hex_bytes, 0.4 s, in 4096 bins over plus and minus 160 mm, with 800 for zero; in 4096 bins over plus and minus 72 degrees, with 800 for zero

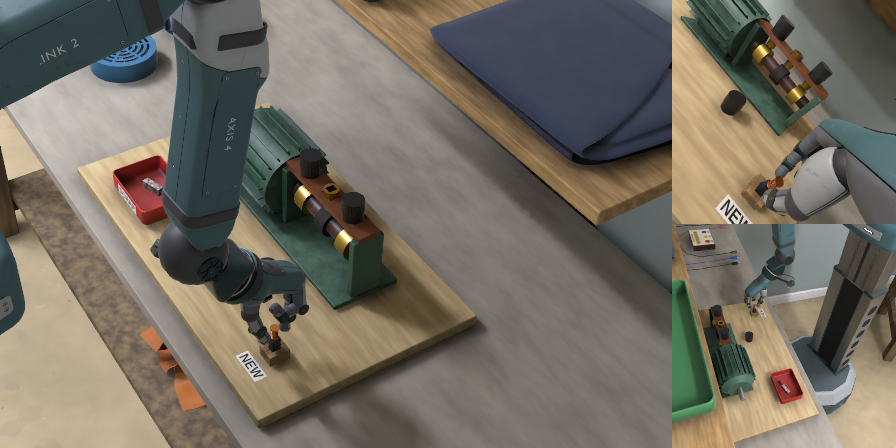R -43 1049 940, 3 100 -4, 77 0 64, 8, tips 16 31 124, 16 63 126, 6 44 74. Camera 1979, 2 68 74, 100 -3 0

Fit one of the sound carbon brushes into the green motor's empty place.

800800800800800800FFF7FC84A8018077A2803800800800
